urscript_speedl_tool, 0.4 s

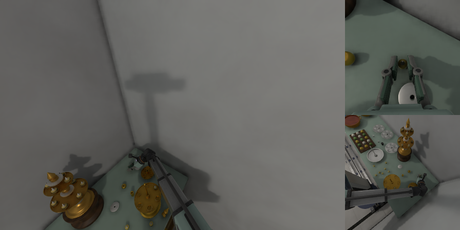R -348 880 540, -76 64 -11, -14 0 99, 19. Base. Camera 909, 0 56 83, 100 0 0

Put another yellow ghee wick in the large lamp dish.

speedl(in_tool([0.011, 0.000, -0.009, 0.00, 0.00, 0.00]), a=5)
rq_move(214)
set_base([0.000, 0.000, 0.000])
